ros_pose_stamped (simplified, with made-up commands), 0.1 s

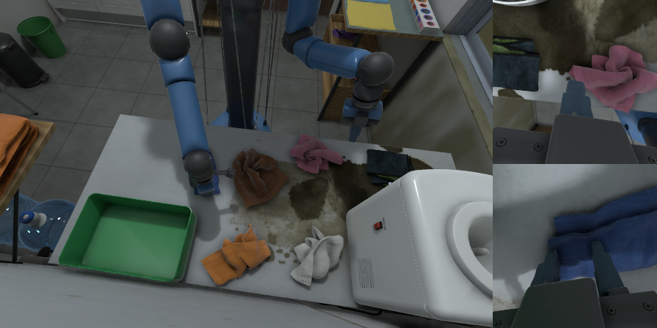R 545 -21 769, -7 -4 -100, -91 -40 8, 42. L 375 431 953, 18 17 -97, -15 -97 -20, 0. Base. Camera 823 145 1540, -45 -5 -89, -14 99 2
right_pose: {position: {x: 0.5447, y: -0.0208, z: 0.7695}, orientation: {x: 0.837, y: -0.546, z: -0.021, w: 0.037}}
right_gripper: {position: 0.0423}
left_pose: {position: {x: 0.3750, y: 0.4315, z: 0.9531}, orientation: {x: -0.988, y: 0.086, z: -0.083, w: 0.096}}
left_gripper: {position: 0.0000}
base: {forward: 0.0000, left: 0.0000, turn_left: 0.000}

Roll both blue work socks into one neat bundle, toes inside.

right_pose: {position: {x: 0.5454, y: -0.0207, z: 0.7645}, orientation: {x: 0.837, y: -0.546, z: -0.020, w: 0.031}}
left_pose: {position: {x: 0.3751, y: 0.4316, z: 0.9530}, orientation: {x: -0.988, y: 0.086, z: -0.083, w: 0.096}}
base: {forward: 0.0000, left: 0.0001, turn_left: 0.000}
